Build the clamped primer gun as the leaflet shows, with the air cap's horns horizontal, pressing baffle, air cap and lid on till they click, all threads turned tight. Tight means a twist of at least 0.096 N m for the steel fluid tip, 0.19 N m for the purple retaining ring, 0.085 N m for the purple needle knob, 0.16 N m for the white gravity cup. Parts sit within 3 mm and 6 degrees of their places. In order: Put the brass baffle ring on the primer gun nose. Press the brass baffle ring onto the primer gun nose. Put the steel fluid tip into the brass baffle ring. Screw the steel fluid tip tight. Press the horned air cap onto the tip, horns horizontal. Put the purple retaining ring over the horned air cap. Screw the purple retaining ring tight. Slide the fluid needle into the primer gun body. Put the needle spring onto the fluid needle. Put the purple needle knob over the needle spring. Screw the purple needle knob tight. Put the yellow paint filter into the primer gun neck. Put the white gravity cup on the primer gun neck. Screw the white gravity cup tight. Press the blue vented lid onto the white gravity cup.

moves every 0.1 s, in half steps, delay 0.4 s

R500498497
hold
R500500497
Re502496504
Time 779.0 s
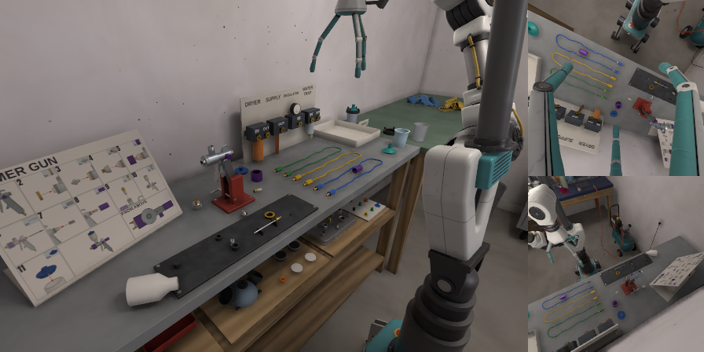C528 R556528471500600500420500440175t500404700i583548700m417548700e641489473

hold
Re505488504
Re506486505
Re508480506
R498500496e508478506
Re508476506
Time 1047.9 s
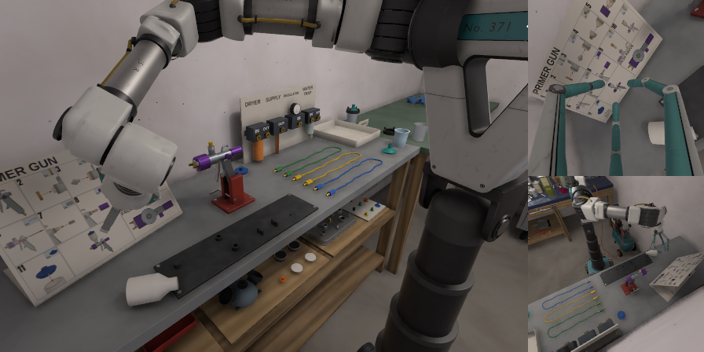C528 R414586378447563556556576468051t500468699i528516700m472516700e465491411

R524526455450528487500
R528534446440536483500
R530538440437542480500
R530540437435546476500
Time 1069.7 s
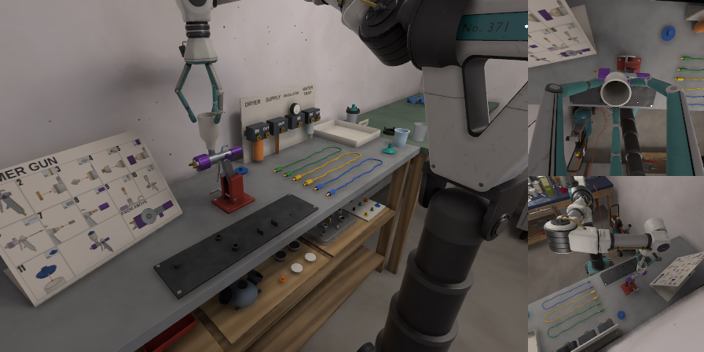C528 R455555444500600500589500545062t500462700i533519700m468519699e534469485

R504496498500352500500
R502496497500360500500
R504496498500398500500
R502498497500442500500
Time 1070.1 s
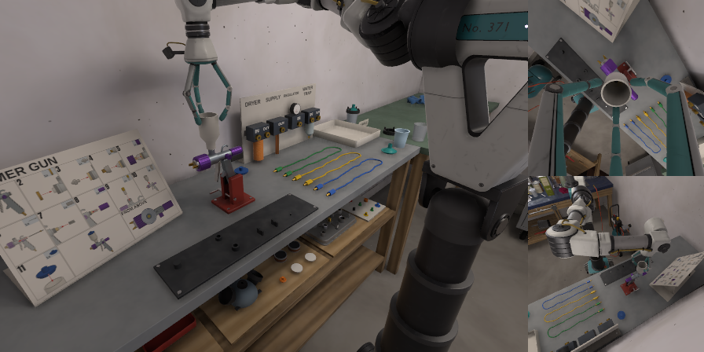C528 R455555444500600500529500596062t500462700i533519700m468519699e533473487

hold
hold
hold
hold
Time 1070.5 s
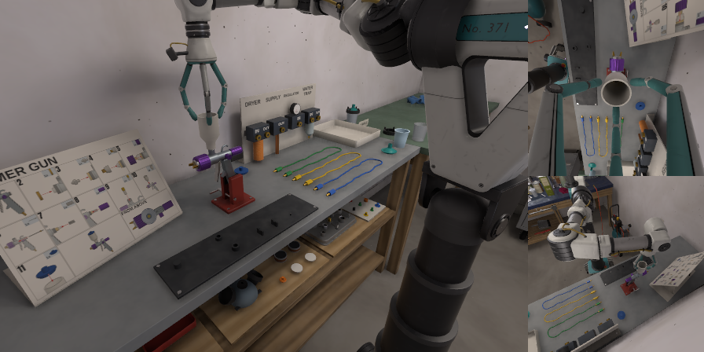C528 R455555444500600500467500595062t500462700i533519700m468519699e533476487

R503496500500508500500t500505500i496497500m504498501
R503498500500518500500
R503498500500538500500t500506500i496497500m504498500
R504498498500560500500t500501500i499500500m505497500
R504498498500590500500t500507498i491496498m508495498
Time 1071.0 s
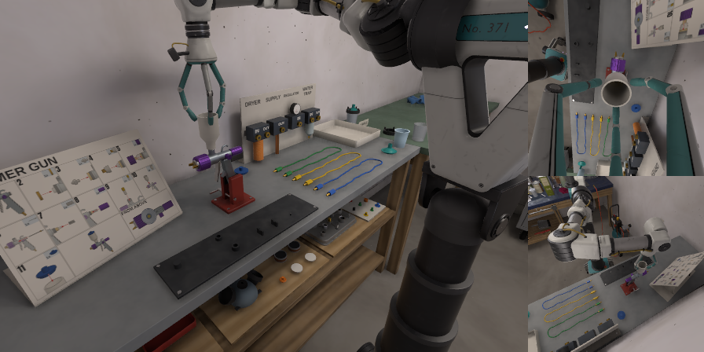C528 R455555444500600500465500593062t500462700i533519700m468519699e533476487

R504498498500614500500t500513497i483492496m515490496
R501498498502630501500t500518495i476488493m521487493e501490498
R501496498502636501500
R503496500502640501500
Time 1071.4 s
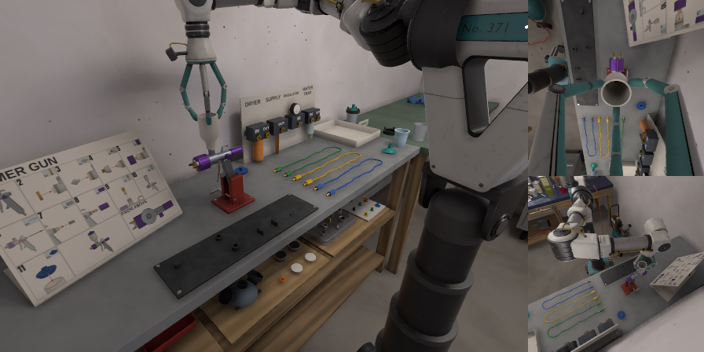C528 R455555444501600500486500599055t500467700i531517700m471517700e533475487

R503496500500640500500i478487494m520487494
R503496500500640500500
R504496498500640500500
R504496498500640500500
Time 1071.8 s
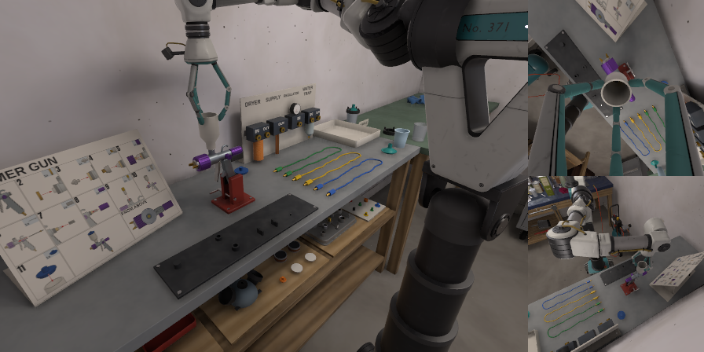C528 R455555444500600500553500585052t500469699i529517699m473517699e533473486

R504496498500640500500
R504496498500640500500
R504496498502640501500
R504496498502640501500
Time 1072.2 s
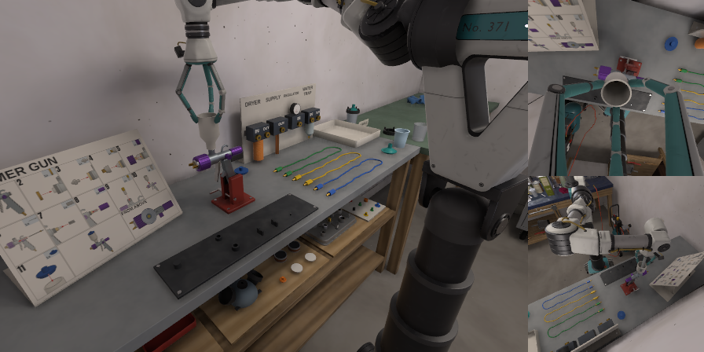C528 R455555444500600500597500523052t500468699i529516699m473516699e534468485

R504496498500640500500e499468484
R504496498500640500500
R504496498500640500500
R504496498500640500500
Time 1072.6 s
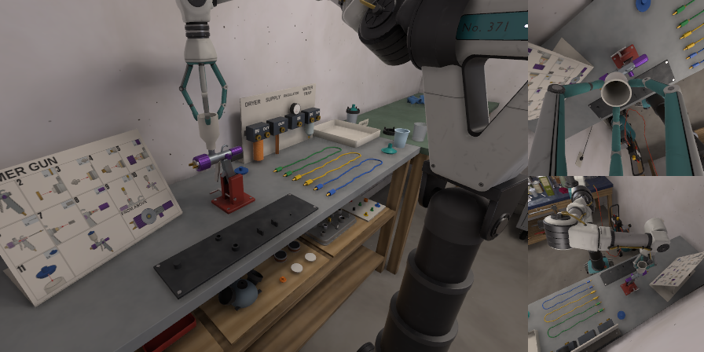C528 R455555444500600500586500449052t500468699i529516699m473516699e534462483

R504496498500640500500
R504496498500640500500e495460474
R504496498500640500500
R502496497500640500500
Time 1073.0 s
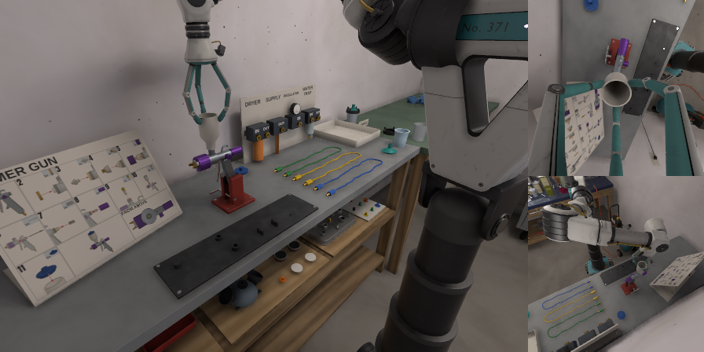C528 R455555444500600500526500403052t500468699i529516699m472516699e534455479

R502496497500634500500
R502496497502598501500
R502496497502556501500
hold
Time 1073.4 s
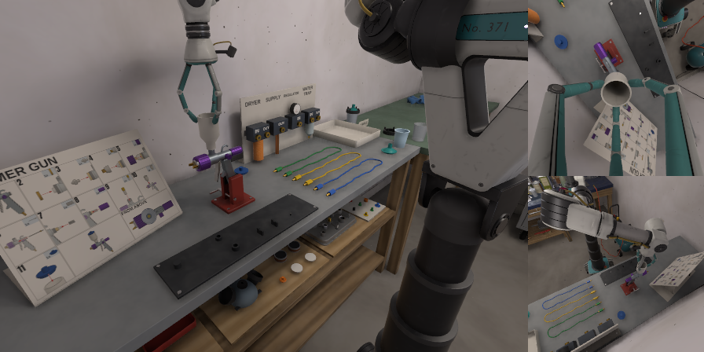C528 R455555444500600500451500413052t500468699i529516699m472516699e533447474

hold
hold
hold
R502496497500494500500t500508498i489493497m511494497
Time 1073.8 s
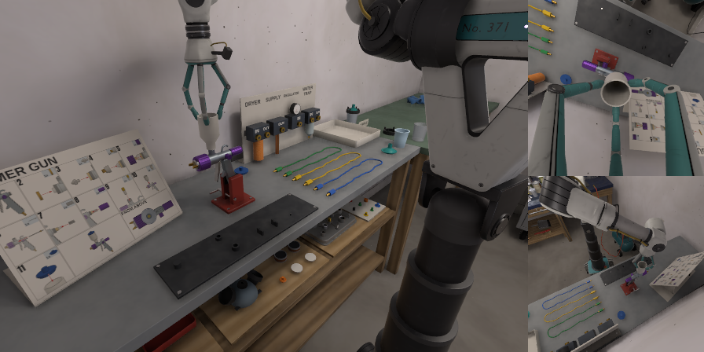C528 R455556444500600500414500448052t500468699i528516699m472516699e532442469

R502496497500482500500t500501500i500500501m500500501
R504496498500462500500t500499500i501500500m499501500
R504496498500438500500t500499500i502501500m499501500
R504498498500410500500t500499500m499502500e503550540
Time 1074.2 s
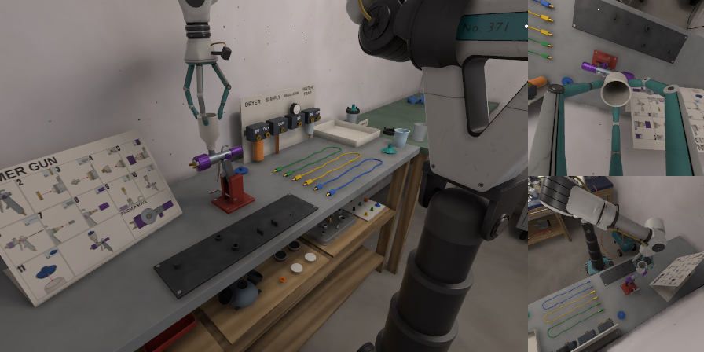C528 R455556444500600500414500449052t500468699i528516699m472516699e532442469

R503498500500386500500t500498500i502501500m499502500
R503498500500372500500t500497500i502501500m499502500
R501498498500364500500i502501500
R502498497500362500500t500499500m498501500
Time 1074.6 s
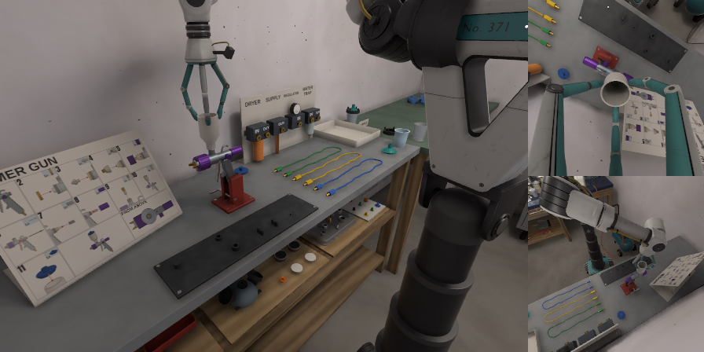C528 R455555444500600500432500427057t500465699i530517699m469517700e533445472

R502496497501360498500
R504496498500360500500
R504496498500360500500
R504498498500360500500
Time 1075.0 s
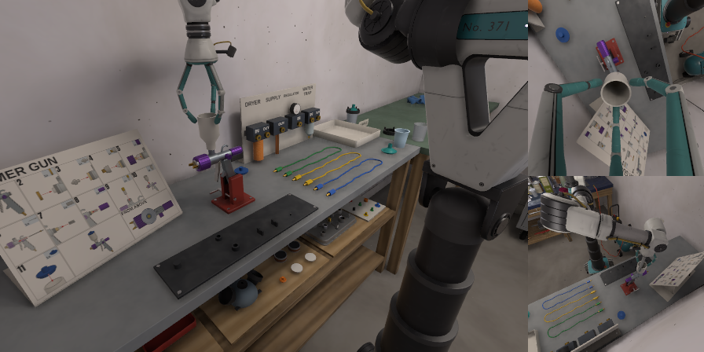C528 R455555444500600499498499400061t500463699i532518699m468519700e534454478

R503498500502360501500
R501498498502362501500
R501498498502362501500
R502498497500362500500
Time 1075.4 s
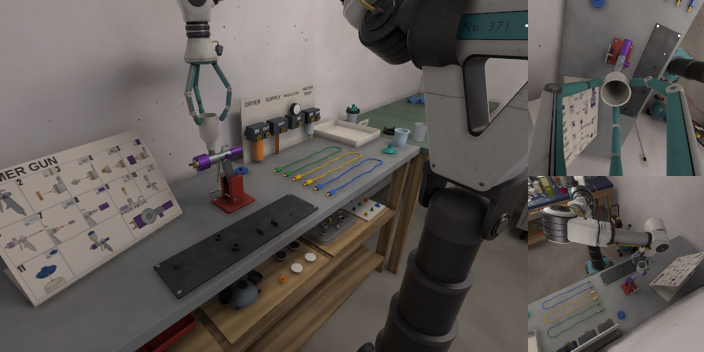C528 R456555444500600499568499427062t500463699i532518699m467519700e534461482

R504498498500360500500e498540513
R504496498500360500500
R504496498500360500500
R504496498500360500500
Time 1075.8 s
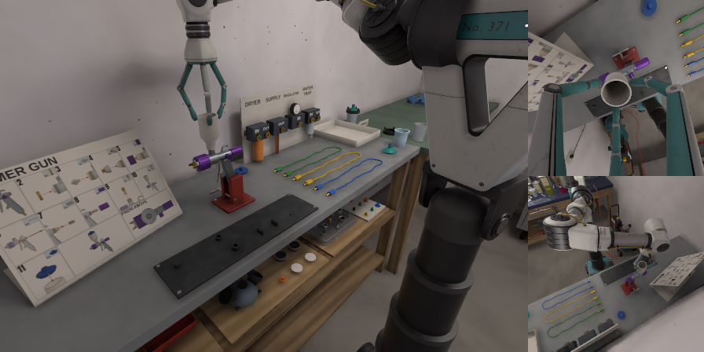C528 R455555444500600500600500495062t500463699i532518699m467519700e534467484

R503498500500360500500
R501498498500360500500
R501498498500360500500
R502496497500360500500
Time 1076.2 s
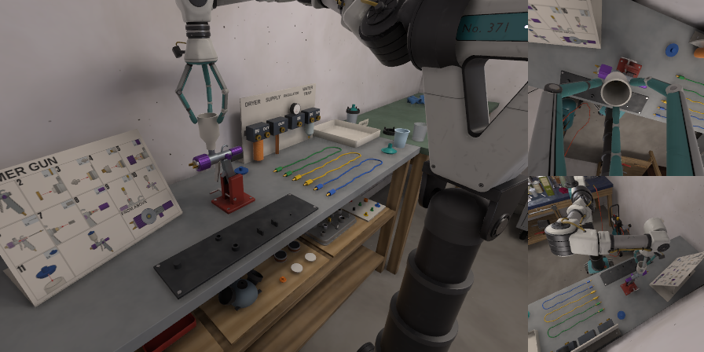C528 R456555444500600500575500566062t500463699i532518699m467519700e534472486

R504496498500368500500
R504496498500404500500
R504498498500446500500
hold
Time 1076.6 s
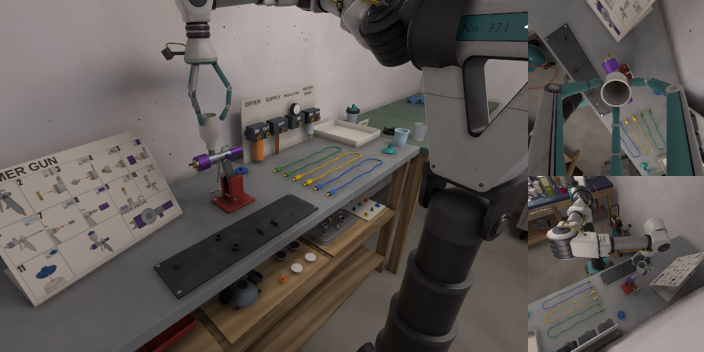C528 R455555444500600500507500600062t500463699i532518699m467519700e533475487

hold
hold
hold
R501496498500506500500t500504501i496498500m505497500
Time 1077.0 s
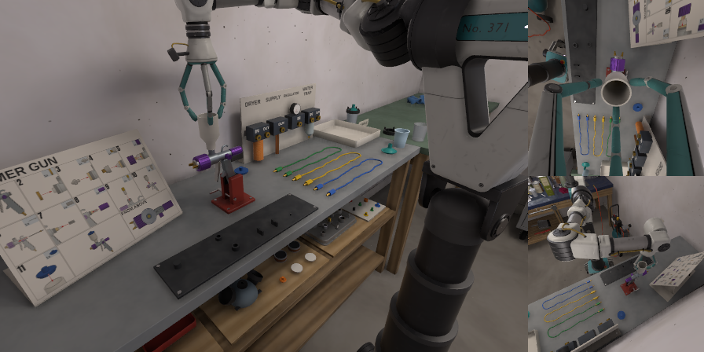C528 R456555444500600500466500594062t500463699i532518699m467519700e533476487

R501498498500518500500
R501498498500538500500t500505500i496498500
R502498497500562500500t500501500i499500500m501499500
R502498497500590500500t500507498i491496498m509494498e500498500
R504498498500614500500t500513497i483491496m517489495
